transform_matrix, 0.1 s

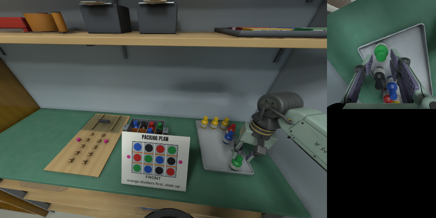R 536 -279 102, 0 0 -100, 36 93 0, 38. Base. Camera 243 9 526, 80 9 -60, 11 -99 0
matrix: -0.932 0.363 0.001 0.536 0.363 0.932 0.000 -0.279 -0.001 0.000 -1.000 0.102; gripper: 0.038
base: 0.000 0.000 0.000

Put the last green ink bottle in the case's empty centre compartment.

matrix: -0.932 0.363 0.002 0.536 0.363 0.932 0.000 -0.279 -0.002 0.001 -1.000 0.090
